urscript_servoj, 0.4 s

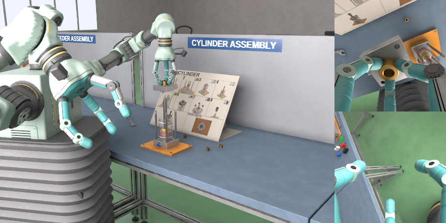R joints 151 82 -112 115 -130 109 5, 445 -480 308, 65 -11 -75, -74 13 -66, 86, tips 0 -51 147, 45 25 147, -45 25 147. L joints 132 69 -102 107 -127 147 -43, 374 405 251, -1 0 -100, 91 -41 -1, 25, tips 0 17 145, 18 -11 146, -19 -12 146. Torso joints 247. Base. Camera 695 -1114 504, -20 95 -24, 98 20 -2
servoj([2.6350, 1.4384, -1.9604, 2.0081, -2.2615, 1.9054, 0.0790]) # right
rq_move(100) # right
set_thumb([0.000, -0.051, 0.147]) # right
set_index([0.045, 0.025, 0.147]) # right
set_middle([-0.045, 0.025, 0.147]) # right
servoj([2.3058, 1.2062, -1.7743, 1.8613, -2.2096, 2.5679, -0.7537]) # left
rq_move(211) # left
set_thumb([0.000, 0.017, 0.145]) # left
set_index([0.018, -0.011, 0.146]) # left
set_middle([-0.019, -0.012, 0.146]) # left
set_torso([0.247])
set_base([0.000, 0.000, 0.0000])

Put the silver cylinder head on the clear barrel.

servoj([2.6364, 1.4390, -1.9600, 2.0078, -2.2613, 1.9067, 0.0774]) # right
servoj([2.2384, 1.0936, -1.6453, 1.8562, -2.1780, 2.6052, -0.0937]) # left
rq_move(238) # left
set_thumb([-0.001, -0.003, 0.134]) # left
set_index([-0.014, 0.002, 0.125]) # left
set_middle([0.014, 0.005, 0.123]) # left
